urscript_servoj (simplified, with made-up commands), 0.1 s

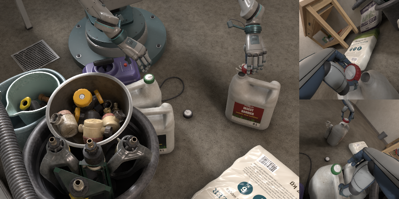R joints 155 13 18 109 17 -23 -42, 539 -63 347, 0 0 -100, 71 71 0, 63, tips 15 8 122, 21 87 123, 4 87 123, -13 87 119, -28 88 105. L joints 112 54 53 68 -39 -34 -21, 715 340 306, 23 -9 -97, -90 37 -24, 40, tips 15 -19 122, 22 -75 123, 4 -73 123, -12 -67 120, -27 -68 108. Torso joints 126. Camera 1561 -382 1410, -60 21 -77, 39 92 -5
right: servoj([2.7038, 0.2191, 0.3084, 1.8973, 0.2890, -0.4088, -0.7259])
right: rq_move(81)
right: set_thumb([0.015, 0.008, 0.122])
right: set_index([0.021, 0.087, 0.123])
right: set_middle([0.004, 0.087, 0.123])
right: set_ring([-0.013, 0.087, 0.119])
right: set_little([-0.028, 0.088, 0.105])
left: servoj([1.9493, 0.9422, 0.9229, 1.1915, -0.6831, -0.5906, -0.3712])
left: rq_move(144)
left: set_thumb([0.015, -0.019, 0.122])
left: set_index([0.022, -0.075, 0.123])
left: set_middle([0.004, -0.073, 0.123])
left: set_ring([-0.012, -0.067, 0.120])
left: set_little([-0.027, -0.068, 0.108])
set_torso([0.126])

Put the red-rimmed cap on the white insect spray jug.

right: set_thumb([0.015, 0.009, 0.122])
right: set_little([-0.028, 0.087, 0.105])
left: servoj([1.9648, 0.9453, 0.9015, 1.2168, -0.7052, -0.5735, -0.3533])
left: rq_move(185)
left: set_thumb([0.017, -0.046, 0.114])
left: set_index([0.020, -0.057, 0.120])
left: set_middle([0.004, -0.061, 0.120])
left: set_little([-0.027, -0.069, 0.108])
